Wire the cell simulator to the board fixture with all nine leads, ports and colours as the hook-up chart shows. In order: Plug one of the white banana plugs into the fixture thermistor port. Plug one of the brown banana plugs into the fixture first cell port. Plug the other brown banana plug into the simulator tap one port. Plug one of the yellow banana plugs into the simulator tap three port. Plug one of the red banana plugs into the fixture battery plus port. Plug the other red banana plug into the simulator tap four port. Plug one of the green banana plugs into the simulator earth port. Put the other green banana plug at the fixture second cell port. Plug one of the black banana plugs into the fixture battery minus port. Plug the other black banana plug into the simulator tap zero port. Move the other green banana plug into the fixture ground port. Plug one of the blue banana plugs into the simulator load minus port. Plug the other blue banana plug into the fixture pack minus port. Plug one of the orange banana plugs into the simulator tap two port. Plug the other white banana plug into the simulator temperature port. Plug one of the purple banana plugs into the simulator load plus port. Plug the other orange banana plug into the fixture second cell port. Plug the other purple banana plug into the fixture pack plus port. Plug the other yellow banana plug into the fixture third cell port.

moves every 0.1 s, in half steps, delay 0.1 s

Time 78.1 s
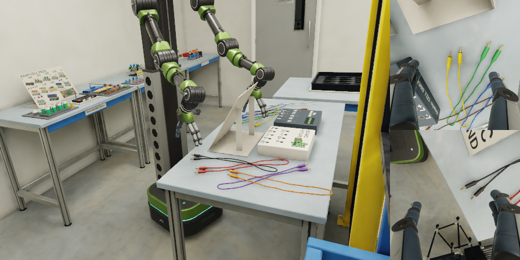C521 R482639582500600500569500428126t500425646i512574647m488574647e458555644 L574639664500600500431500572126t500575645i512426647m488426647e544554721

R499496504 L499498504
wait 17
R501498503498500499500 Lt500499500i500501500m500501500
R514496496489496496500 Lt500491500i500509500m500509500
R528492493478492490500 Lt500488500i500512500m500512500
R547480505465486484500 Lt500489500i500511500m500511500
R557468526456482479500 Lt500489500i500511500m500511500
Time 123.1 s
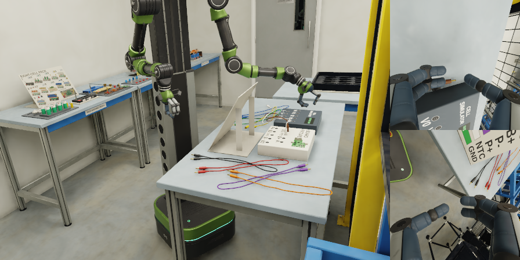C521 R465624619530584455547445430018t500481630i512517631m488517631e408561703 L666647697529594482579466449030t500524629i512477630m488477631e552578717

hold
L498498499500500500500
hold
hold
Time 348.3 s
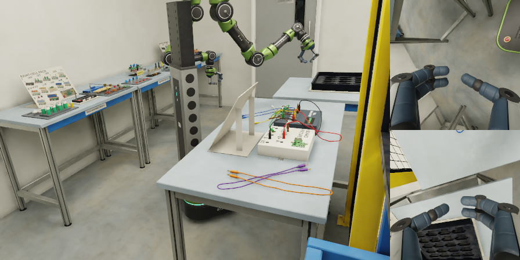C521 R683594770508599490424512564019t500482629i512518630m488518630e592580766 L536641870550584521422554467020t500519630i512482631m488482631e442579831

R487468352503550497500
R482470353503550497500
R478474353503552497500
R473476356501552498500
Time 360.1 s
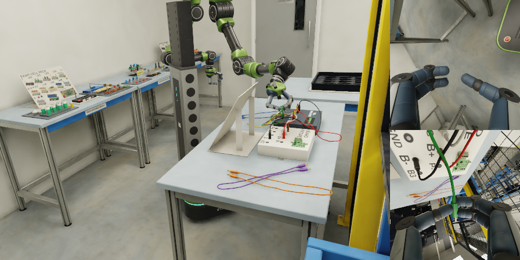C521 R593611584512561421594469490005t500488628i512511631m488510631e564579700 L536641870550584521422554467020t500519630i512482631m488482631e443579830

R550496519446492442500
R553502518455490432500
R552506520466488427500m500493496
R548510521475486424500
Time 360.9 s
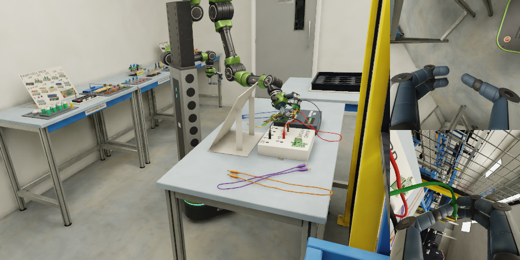C521 R611611591543499410540410520005t500488628i512511630m488510631e554592721 L536641870550584521422554467020t500519630i512482631m488482631e442579831

R514502520504494419500
R505496516508496420500
R497496516510500421500
R488492511511502419500
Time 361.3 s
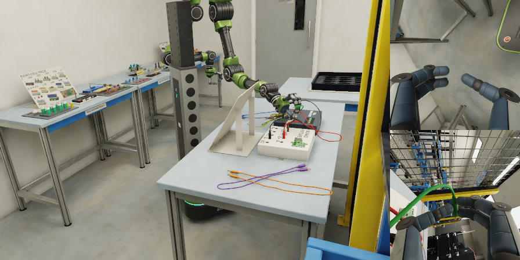C521 R614612594541481411492402517004t500489628i512511630m488510631e552593723 L536641870550584521422554467020t500519630i512482631m488482631e442579831

R481492506512506420500
R473494504514508422500
R470496500516508427500
R470500500517508432500
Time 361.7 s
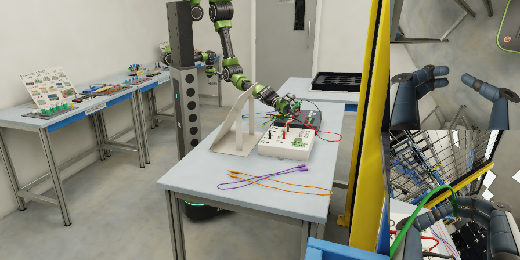C521 R610611594526472408448415511004t500489628i512511630m488510631e551594724 L536641870550584521422554467020t500519630i512482631m488482631e442579831

R470500500518508434500
R472504501519508439500
R472508501517508443500
R475510500517506444500
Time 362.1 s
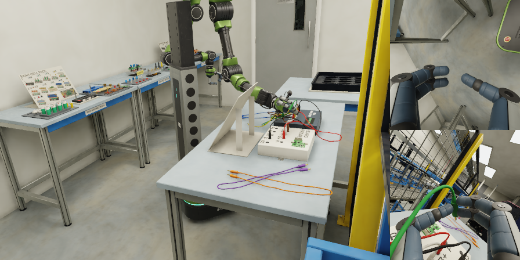C521 R605611594511475404421440506004t500489628i512511630m488510631e550594725 L536641870550584521422554467020t500519630i512482631m488482631e442579831

R475512500517506444500
R473518499516506446500
R466528499515508448500
R452546498517510451500
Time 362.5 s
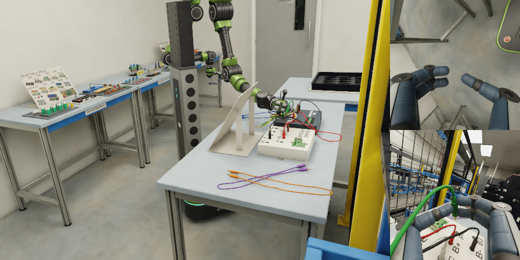C521 R600615594501483401406467504004t500489628i512511630m488510631e550594725 L536641870550584521422554467020t500519630i512482631m488482631e442579831

R439562498518514453500
R432578500519514462500
R434580501518514472500
R446568503515512482500
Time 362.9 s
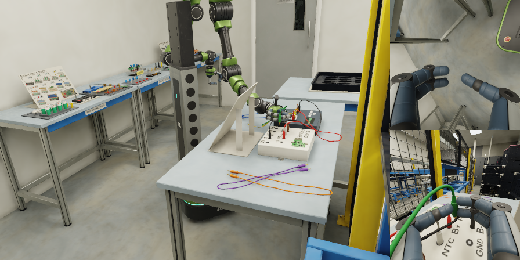C521 R590626593491495401401492509004t500489628i512511631m488510631e549594725 L536641870550584521422554467020t500519630i512482631m488482631e442579831

R463548504512510489500
R480526504
R490510503
hold
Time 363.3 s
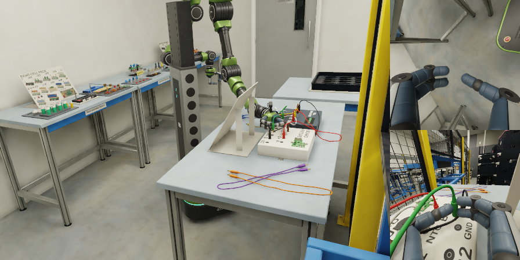C521 R584635593486502401401497514004t500489628i512511631m488510630e548594723 L536641870550584521422554467020t500519630i512482631m488482631e442579831

hold
hold
R501490503498500499500
R506482502496498501500
R510466501493498502500
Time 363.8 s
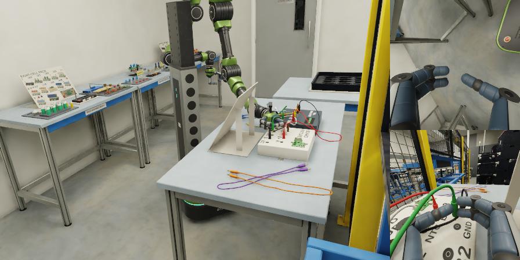C521 R584635593486502401401497514004t500489628i512511631m488510630e548594724 L536641870550584521422554467020t500519630i512482631m488482631e442579831

R516452501489498502500
R521438501486498504500
R525432500484498503500
R526434505482496502500
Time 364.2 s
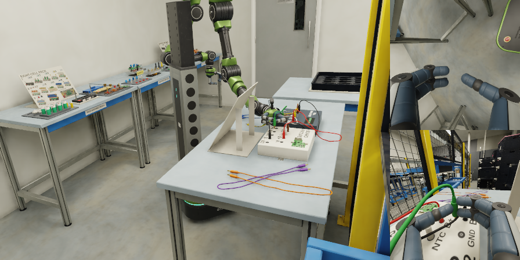C521 R586628593487497401401497513004t500489628i512511631m488510630e548594725 L536641870550584521422554467020t500519630i512482631m488482631e442579831

R526440515483494501500
R522454535487492500500
R518470553494492500500
R510492563500494500500
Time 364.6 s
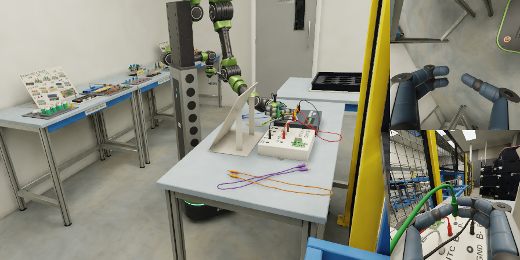C521 R591617595490488401401497511004t500489628i512511631m488510630e548595728 L536641870550584521422554467020t500519630i512482631m488482631e442579831

R502512564504496499500
R491532556509498499500
R483548545511500499500
R477558530513504500500
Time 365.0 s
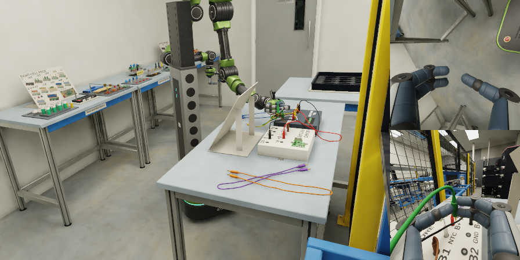C521 R592618606493490401400497508004t500489628i512511631m488510630e545597737 L536641870550584521422554467020t500519630i512482631m488482631e442579831

R473566516515506499500
R472562501516508497500
R473554487518508498500
R476538466515510499500
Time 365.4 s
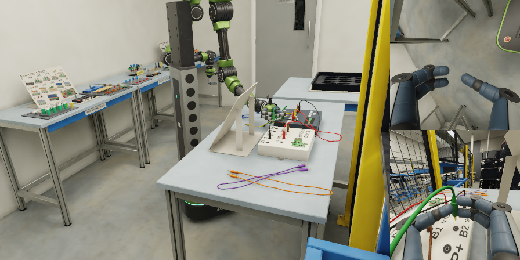C521 R588629609490498401401497510004t500489628i512511631m488510630e543598740 L536641870550584521422554467020t500519630i512482631m488482631e442579831

R479526449515510499500
R485512438511508498500
R489506439509504499500
R493502451
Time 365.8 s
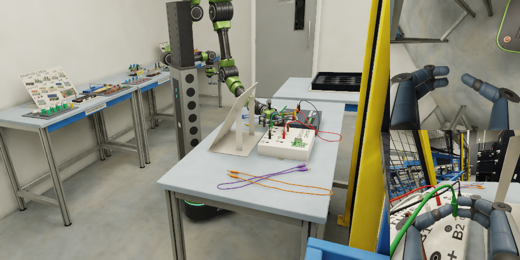C521 R584635602485507401401496515004t500489628i512511631m488510630e546596733 L536641870550584521422554467020t500519630i512482631m488482631e442579831

R496500467504500499500
R498498482
hold
hold
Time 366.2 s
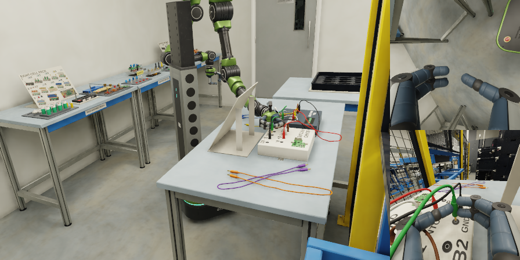C521 R583636595485509402401497515004t500489628i512511631m488510630e547595726 L536641870550584521422554467020t500519630i512482631m488482631e442579831

hold
R498502499499492502500
R498508499501486503500
R497512501501486503500
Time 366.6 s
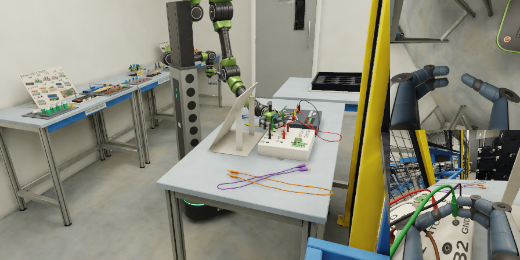C521 R583636594486509402401496514004t500489628i512511631m488510630e547595726 L536641870550584521422554467020t500519630i512482631m488482631e442579831

R499512502
R499512502
R500512500
R500510500
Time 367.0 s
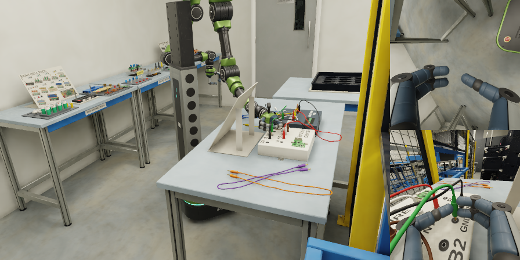C521 R583638594492510401400495508004t500489628i512511631m488510630e547594725 L536641870550584521422554467020t500519630i512482631m488482631e442579831

hold
R499502502
hold
hold
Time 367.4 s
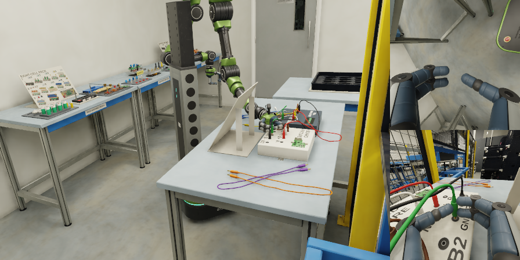C521 R583639594492510401400496508004t500489628i512511631m488510630e547594724 L536641870550584521422554467020t500519630i512482631m488482631e442579831

R498508499504500501500t500510494i500491495m500491495
R498514499506500502500t500513491i500488493m500489493
R498518499m500488493
R498522499504502501500
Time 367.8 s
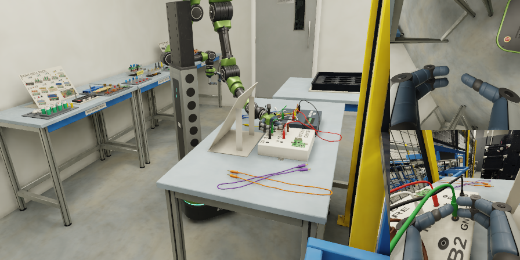C521 R583639594492511401400495507004t500489627i512511630m488510630e547594724 L536641870550584521422554467020t500519630i512482631m488482631e442579831

R500522500
R499526502
hold
hold
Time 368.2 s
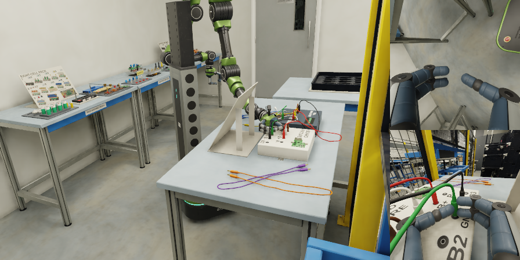C521 R584641594492512401400495508003t500490626i512511631m488510631e547593722 L535641870550584521422554467020t500519630i512482631m488482631e442579831

hold
hold
R497508501
R497502501
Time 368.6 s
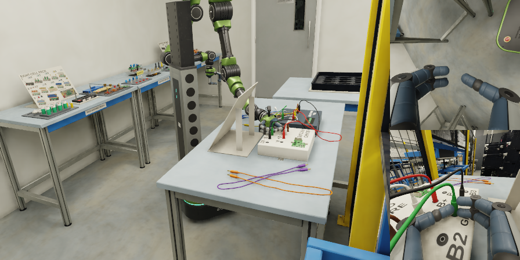C521 R583642594491512401400495508003t500490626i512511631m488510631e548593722 L535641870550584521422554467020t500519630i512482631m488482631e442579831

R497498501
R497494501
hold
hold
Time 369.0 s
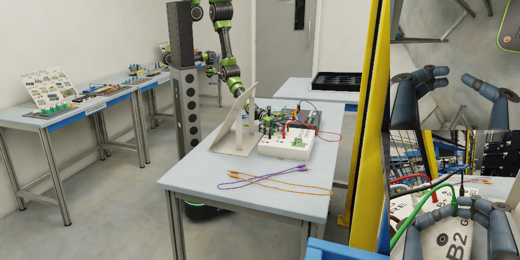C521 R583642594491513401400495508003t500490626i512511631m488510631e547594723 L536641870550584521422554467020t500519630i512482631m488482631e442579831

hold
R500498500t500512493m500489493
R500502500t500507496i500493495m500494495
Rt500497501i500502499m500503499
R499500502t500490503i500509500m500509500
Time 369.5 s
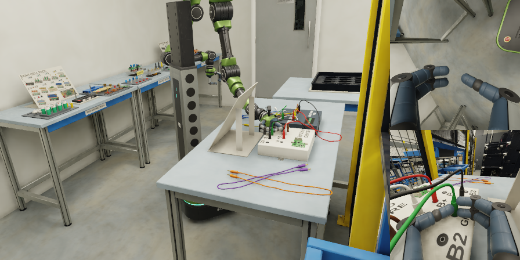C521 R583642594491513401400495508003t500490626i512511631m488510630e547594723 L536641870550584521422554467020t500519630i512482631m488482631e442579831

R500494513t500488503i500509500m500511500
R501490523t500489503i500508500m500509501
R504486537t500492502i500503500m500504500
R505482546
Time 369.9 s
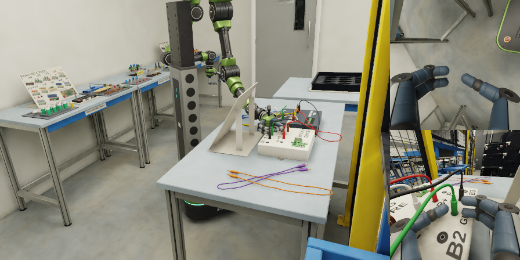C521 R583642595491513401400495508023t500479629i512519630m488519630e547594725 L536641870550584521422554467020t500519630i512482631m488482631e442579831

R507482553
R509480554t500501499
R512476551496500501500t500503499
R517466548491498501500t500504499
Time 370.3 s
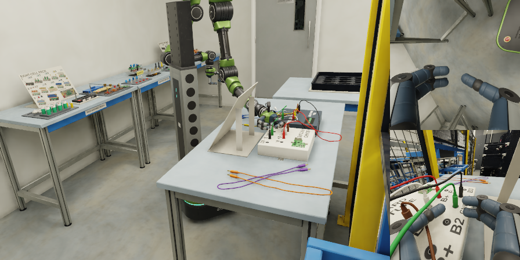C521 R585639604491513401400494508028t500475630i512520630m488520630e544597734 L536641870550584521422554467020t500519630i512482631m488482631e442579831

R527456551483494507500
R534446556476486515500
R543442559469474530500t500501500
R550440557464462543500
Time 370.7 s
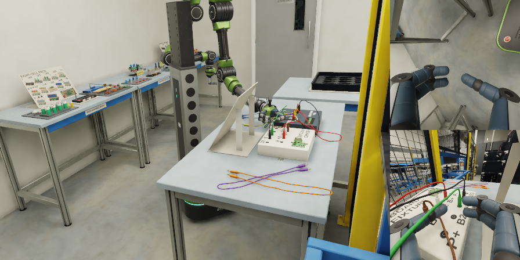C521 R589632612494505400401492506024t500479629i512520630m488520630e542598743 L536641870550584521422554467020t500519630i512482631m488482631e442579831

R558442553463452553500
R559444550463448559500
R558446547465448564500
R555446544466452569500
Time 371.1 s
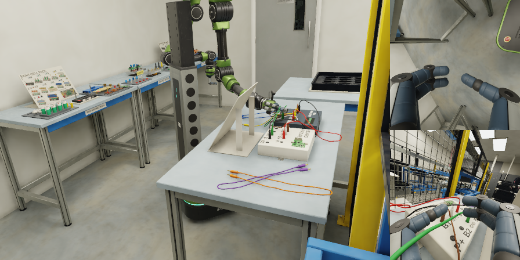C521 R599622622521486403408463486023t500479629i512520630m488520630e539598749 L536641870550584521422554467020t500519630i512482631m488482631e442579831

R553448543469458574500
R551448543472462577500
R552446545472468581500t500499500
R555444544474474582500
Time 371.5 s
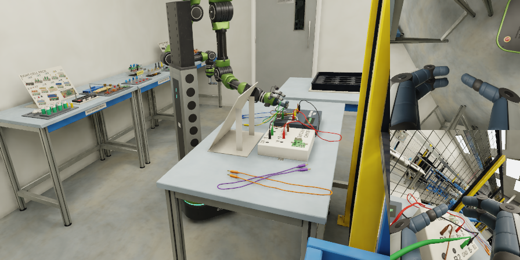C521 R610613629553484417438425475023t500480629i512520630m488520630e538599751 L536641870550584521422554467020t500519630i512482631m488482631e442579831

R556442546472480581500
R555442544474486576500t500499500
R542450538479492561500t500500501
R531460527485498544500
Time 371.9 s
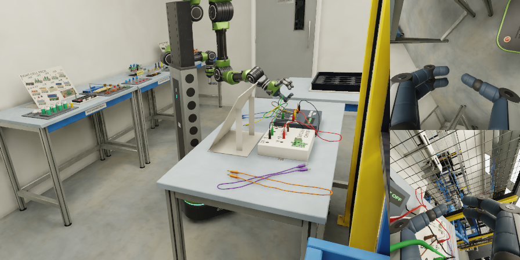C521 R620604637568501427484403484024t500478629i512520630m488520630e539599751 L536641870550584521422554467020t500519630i512482631m488482631e442579831

R518476517492500525500
hold
hold
R499498502
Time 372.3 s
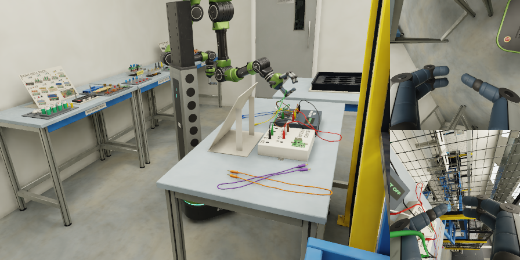C521 R624599640568509427504400491024t500478630i512520630m488520630e540598749 L536641870550584521422554467020t500519630i512482631m488482631e442579831

Rt500500499
hold
Rt500501499
hold
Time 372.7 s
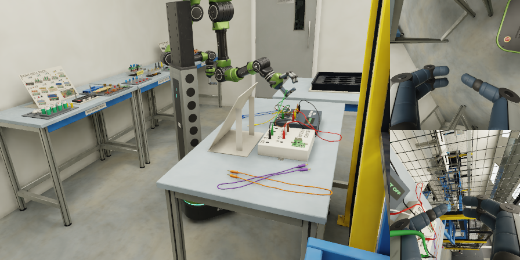C521 R624599640568509427504400491024t500479630i512520630m488520630e540598749 L536641870550584521422554467020t500519630i512482631m488482631e442579831

hold
hold
R494502504501500503500t500497500i500503500m500503500
R484506509505500504500t500487500i500511500m500511500
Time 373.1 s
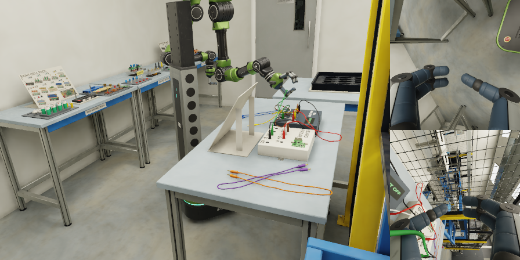C521 R624599640568509427504400491024t500479629i512520630m488520630e540598749 L536641870550584521422554467020t500519630i512482631m488482631e442579831

R470514515510500508500t500475511i500519511m500519511
R457520521513500511500t500468516i500525516m500525516
R447526524516500516500t500472514
R445530526518502517500t500483507
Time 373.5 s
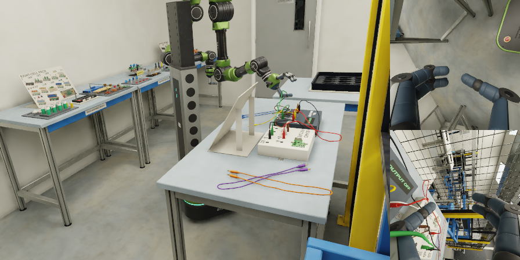C521 R618602643568517428509401486075t500451642i512543643m488543643e539599751 L536641870550584521422554467020t500519630i512482631m488482631e442579831

R445534524521502520500t500497503m500502502
R448536522523500520500t500508501
R451540521526500524500t500510499
R452544517527500526500t500508499
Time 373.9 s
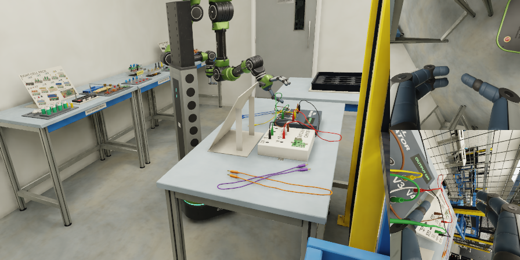C521 R609608647565533431520406474086t500445647i512548646m488548647e537598753 L536641870550584521422554467020t500519630i512482631m488482631e442579831

R456546517528500529500
R457550515530500529500
R459550516529500527500
R459552516528500524500
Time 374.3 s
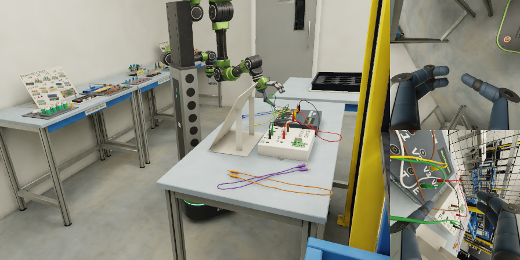C521 R601617650557554439535416459080t500451646i512548646m488548647e538599751 L536641870550584521422554467020t500519630i512482631m488482631e442579831

R460552518525500521500
R460550518521502520500
R459550520518500517500
R462546519514500513500
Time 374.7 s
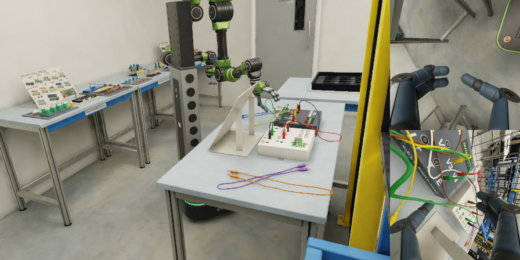C521 R594627653549569447545428447080t500451646i512548646m488548647e539598749 L536641870550584521422554467020t500519630i512482631m488482631e442579831

R469538517511500510500
R477526511508500509500
R489514507504500506500
hold
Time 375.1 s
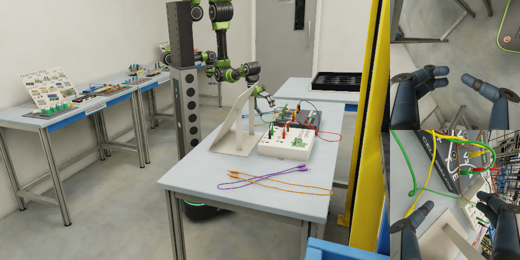C521 R588633656545575452549434443080t500451646i512548646m488548647e539599750 L536641870550584521422554467020t500519630i512482631m488482631e442579831

hold
hold
hold
hold
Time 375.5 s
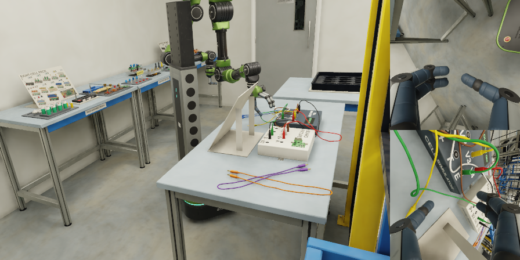C521 R588634656545576452550435443080t500451646i512548646m488548647e539599750 L536641870550584521422554467020t500519630i512482631m488482631e442579831

R498500499
hold
hold
hold
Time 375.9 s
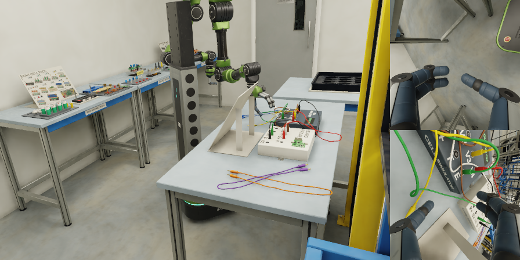C521 R588634656545576452550435443080t500451646i512548646m488548647e539599750 L536641870550584521422554467020t500519630i512482631m488482631e442579831

hold
R508474496494498498500t500504500i500495500m500496500
R519448494489496494500t500511490i500488489m500488489
R546420495484492492500t500511489i500488488m500488489
R573410504482486490500t500513485i500488486m500488486
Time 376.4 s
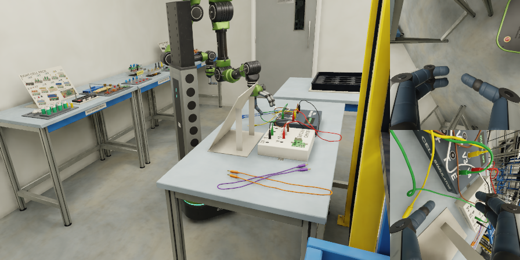C521 R590630655546574451549433445070t500455644i512542644m488543645e539598749 L536641870550584521422554467020t500519630i512482631m488482631e442579831

R600406515481482487500t500512491i500489492m500489492
R615410528482478485500t500511495i500489496m500489495
R623414542484478486500t500510498i500490499m500491498
R623422554486476487500t500506499i500495499
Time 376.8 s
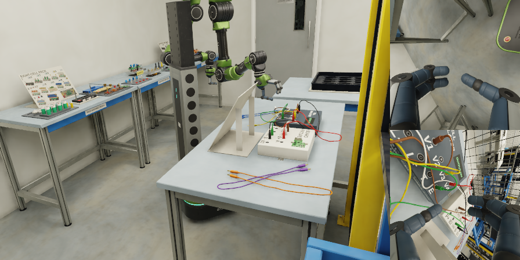C521 R605614657555565448549424457039t500471630i512527631m488527631e541598746 L536641870550584521422554467020t500519630i512482631m488482631e442579831

R620428568490476486500t500506500i500495500m500495500
R617436580492476487500t500505500i500495500m500495500
R610442592494474487500t500501500i500499500m500499500
R604450603494474487500t500505498i500496499m500496499
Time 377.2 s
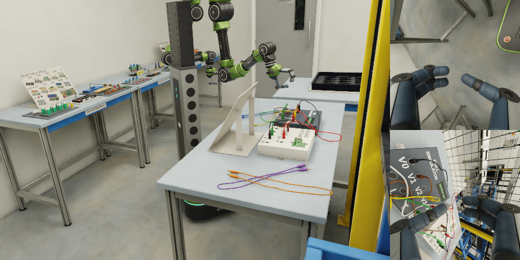C521 R626602667567557452548418470024t500479630i512520631m488521631e546598743 L536641870550584521422554467020t500519630i512482631m488482631e442579831

R594458614496472488500t500502500i500498500m500498500
R585466624498472489500t500504498i500497499m500497499
R573476633501472490500t500499500i500500501m500500501
R562488639503472492500
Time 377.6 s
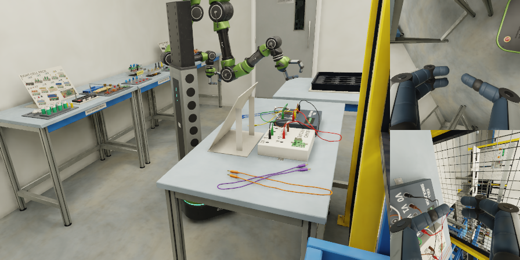C521 R644594687577551461547414480018t500482629i512517630m488518630e549598744 L536641870550584521422554467020t500519630i512482631m488482631e442579831

R545500646504470495500t500499501
R531512650504470499500
R510526651504470501500m500499500
R494538648504470506500
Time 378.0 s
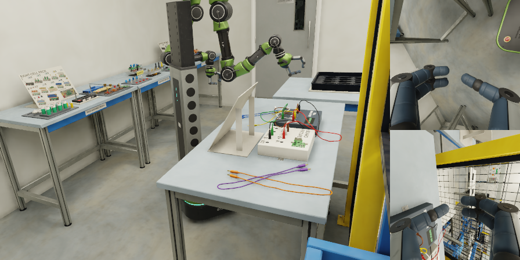C521 R654593712584549475547413486019t500481629i512518631m488518631e548598748 L536641870550584521422554467020t500519630i512482631m488482631e442579831

R473552643504470508500
R458560636505470510500
R440568626504472514500
R425572614503472516500
